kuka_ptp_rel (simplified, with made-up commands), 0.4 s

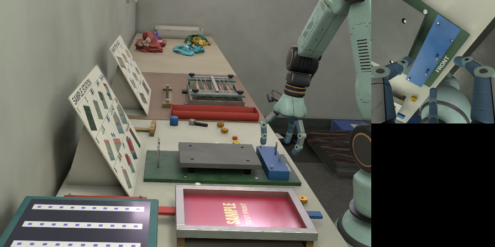R joints 72 2 133 25 43 90, 122 -304 88, 12 1 -99, -99 0 -12, 94, tips 0 -55 146, 48 28 147, -48 28 147. Torso joints 208. Base. Camera 475 1035 561, -5 -95 -30, -100 3 5

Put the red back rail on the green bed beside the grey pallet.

PTP_REL {A1 -8.63, A2 -3.52, A3 -3.20, A4 -2.94, A5 6.87, A6 -12.88}
GRIP(96.1)
